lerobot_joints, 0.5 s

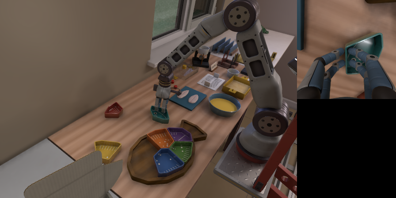R joints -8 27 118 0 35 -103, 766 63 28, 0 0 -100, -35 94 0, 9, tips 18 -13 147, 18 13 147, -18 14 147, -18 -11 147. Torso joints 388. Base. Camera 301 889 752, 45 -68 -58, -79 -60 8
{"j1.pos": -7.6, "j2.pos": 27.5, "j3.pos": 117.7, "j4.pos": -0.1, "j5.pos": 34.6, "j6.pos": -102.8, "grip.pos": 7, "thumb_x.pos": 18.2, "thumb_y.pos": -12.9, "thumb_z.pos": 146.8, "index_x.pos": 18.4, "index_y.pos": 12.5, "index_z.pos": 146.8, "middle_x.pos": -18.4, "middle_y.pos": 14.0, "middle_z.pos": 146.9, "ring_x.pos": -18.4, "ring_y.pos": -11.2, "ring_z.pos": 147.0, "t1.pos": 387.9, "forward.pos": 0.0, "left.pos": 0.0, "turn_left.pos": 0.0}

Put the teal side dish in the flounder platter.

{"j1.pos": -7.6, "j2.pos": 27.8, "j3.pos": 117.7, "j4.pos": -0.1, "j5.pos": 34.2, "j6.pos": -102.2, "grip.pos": 0, "thumb_x.pos": 18.2, "thumb_y.pos": 3.3, "thumb_z.pos": 141.3, "index_x.pos": 18.4, "index_y.pos": -9.0, "index_z.pos": 138.5, "middle_x.pos": -18.4, "middle_y.pos": -8.0, "middle_z.pos": 138.6, "ring_x.pos": -18.4, "ring_y.pos": 10.7, "ring_z.pos": 137.6, "t1.pos": 388.0, "forward.pos": 0.0, "left.pos": -0.2, "turn_left.pos": 0.0}
